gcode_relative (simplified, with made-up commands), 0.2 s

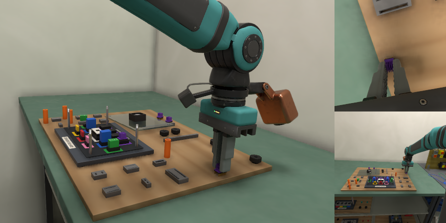R 645 205 36, 0 0 -100, -28 96 0, 11. Camera 411 -262 256, 24 94 -23, 97 -23 5

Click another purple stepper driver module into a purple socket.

G91 G1 X-0.5 Y0.9 Z8.6 A0.0 B0.0 C0.0 S0.1
